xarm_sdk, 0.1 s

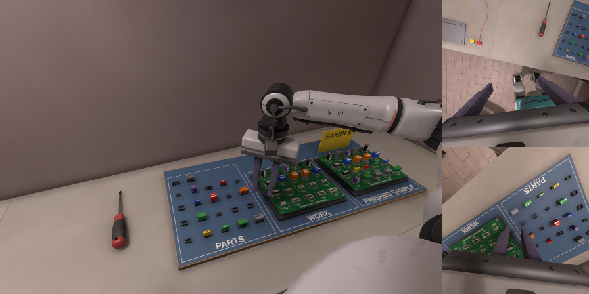R 370 -433 94, 1 0 -100, 91 42 1, 30. L 350 130 396, 0 0 -100, 0 -100 0, 128. Base. Head -42 34. Camera 135 -60 525, 61 -56 -57, -68 -74 0
right.set_servo_cartesian([370.4, -433.3, 93.6, 179.6, 0.2, 115.1])
right.set_gripper_position(197)
left.set_servo_cartesian([349.9, 129.7, 395.9, 180.0, 0.0, 0.0])
left.set_gripper_position(850)
base.move(0.0, 0.0, 0.0)
head.move(-42.5, 34.4)

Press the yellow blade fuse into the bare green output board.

right.set_servo_cartesian([375.9, -406.5, 94.5, 179.6, 0.0, 134.6])
left.set_servo_cartesian([349.9, 129.6, 395.8, 180.0, 0.0, 0.0])
base.move(0.2, 0.0, 0.0)
head.move(-42.4, 34.4)
